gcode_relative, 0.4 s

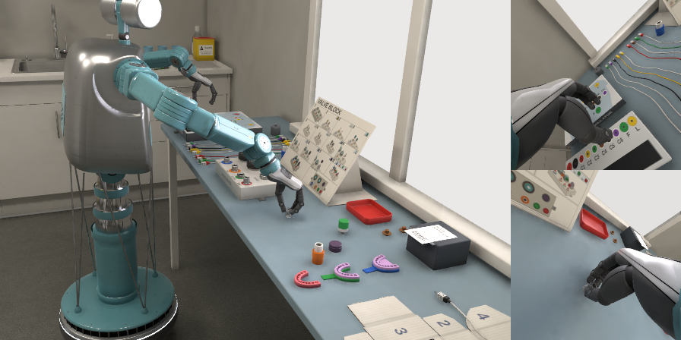R 465 -561 35, 0 0 -100, 84 -55 0, 10, tips 15 33 124, 24 57 125, 6 59 125. L 451 309 165, 0 0 -100, -100 0 0, 54, tips 15 -12 124, 24 -81 125, 6 -81 125. Base. Camera -185 -1861 716, 36 86 -36, 93 -37 3

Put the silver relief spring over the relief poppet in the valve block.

T1 G91 G1 X1.5 Y20.2 Z59.7 A-0.2 B0.2 C0.0 S0.0
T2 G91 G1 X0.0 Y0.0 Z0.0 A0.0 B0.0 C0.0 S53.9
